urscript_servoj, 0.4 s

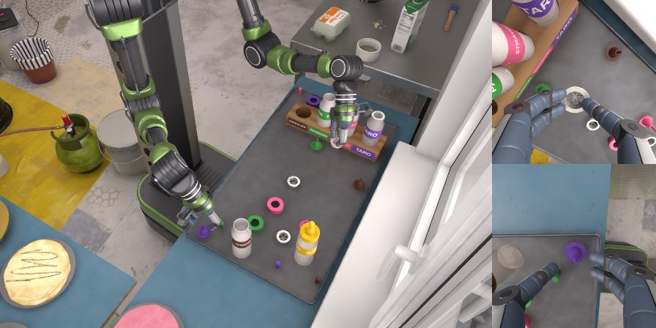R joints 31 -9 118 26 -78 140, 423 -372 71, 1 0 -100, -98 -17 -1, 41, tips 0 -30 145, 12 29 147, -12 29 146. L joints -9 19 96 26 -84 141, 608 89 142, 1 0 -100, 62 -79 1, 20, tips 0 19 145, 12 -18 147, -12 -18 147. Torso joints 634. Base. Camera 885 -777 1137, -36 49 -79, 81 59 -1
servoj([0.5444, -0.1533, 2.0555, 0.4519, -1.3548, 2.4498]) # right
rq_move(171) # right
set_thumb([0.000, -0.030, 0.145]) # right
set_index([0.012, 0.029, 0.147]) # right
set_middle([-0.012, 0.029, 0.146]) # right
servoj([-0.1557, 0.3367, 1.6723, 0.4582, -1.4575, 2.4647]) # left
rq_move(214) # left
set_thumb([0.000, 0.019, 0.145]) # left
set_index([0.012, -0.018, 0.147]) # left
set_middle([-0.012, -0.018, 0.147]) # left
set_torso([0.634])
set_base([0.000, 0.000, 0.0000])

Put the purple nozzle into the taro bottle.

servoj([0.5436, -0.1530, 2.0551, 0.4510, -1.3541, 2.4501]) # right
set_index([0.012, 0.029, 0.146]) # right
set_middle([-0.012, 0.029, 0.147]) # right
servoj([-0.0041, 0.2237, 2.0420, 0.4652, -1.7065, 2.5685]) # left
rq_move(244) # left
set_thumb([0.000, -0.003, 0.135]) # left
set_index([0.012, -0.001, 0.140]) # left
set_middle([-0.012, 0.000, 0.140]) # left
set_base([0.000, 0.000, 0.0004])
